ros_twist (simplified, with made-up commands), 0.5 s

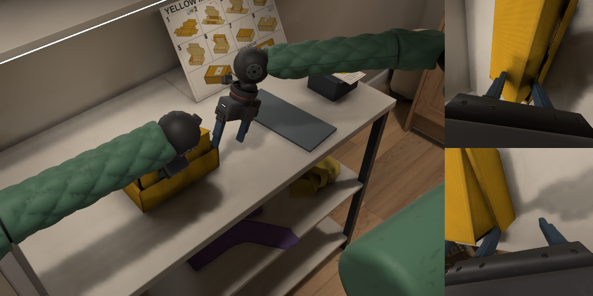R 701 -125 71, -4 37 -93, 11 -92 -38, 81. L 697 83 110, 56 7 -82, -82 -9 -57, 51. Camera 2 328 841, 61 -38 -69, -55 -83 -3

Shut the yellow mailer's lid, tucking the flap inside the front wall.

right_twist: {linear: {x: 0.003, y: -0.009, z: 0.023}, angular: {x: 0.00, y: 0.00, z: 0.00}}
right_gripper: {position: 0.080}
left_twist: {linear: {x: -0.016, y: -0.002, z: -0.001}, angular: {x: -0.08, y: 0.55, z: 0.00}}
left_gripper: {position: 0.072}
